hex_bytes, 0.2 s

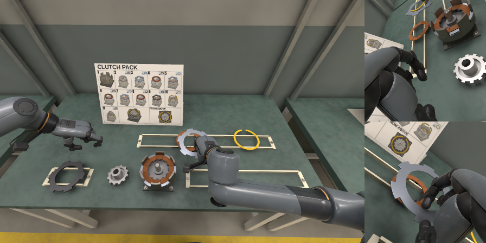R 65 537 315, -9 99 14, -4 -14 99, 8, tips 16 29 108, 25 61 110, 6 45 63, -14 42 57. L -346 498 326, 0 100 1, -94 0 -33, 24, tips 18 -19 108, 26 -74 109, 6 -44 74, -13 -41 67. Base. Camera 633, 0 74 67, 100 0 0

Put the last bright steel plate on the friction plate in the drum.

A0B6CC7C17E281570FFFF800800800800800800800800800800800800800800800800800800C00800800800800800800800800800800800800800800800
